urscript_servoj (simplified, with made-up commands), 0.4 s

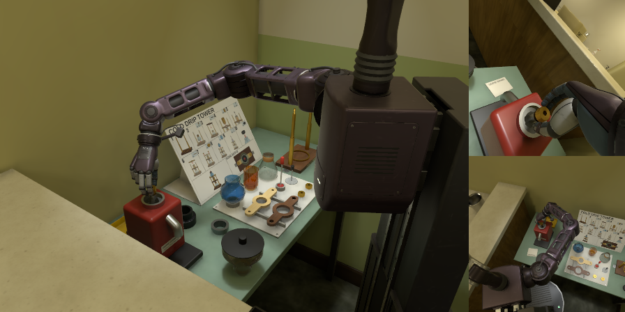R joints 81 49 -100 71 128 -58 -77, 530 -214 251, -1 0 -100, 12 99 0, 30, tips 13 18 105, 20 60 105, 6 61 106, -8 34 55, -18 33 50. Torso joints 780. Base. Camera 245 653 860, 6 -86 -50, -100 -6 0
servoj([1.4087, 0.8534, -1.7442, 1.2311, 2.2293, -1.0203, -1.3458])
rq_move(160)
set_thumb([0.013, 0.018, 0.105])
set_index([0.020, 0.060, 0.105])
set_middle([0.006, 0.061, 0.106])
set_ring([-0.008, 0.034, 0.055])
set_little([-0.018, 0.033, 0.050])
set_torso([0.780])
set_base([0.000, 0.000, 0.0000])

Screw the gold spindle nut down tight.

servoj([1.4490, 0.6368, -1.8575, 0.8792, 2.3720, -1.4142, -1.9271])
rq_move(161)
set_base([0.000, 0.000, -0.0001])
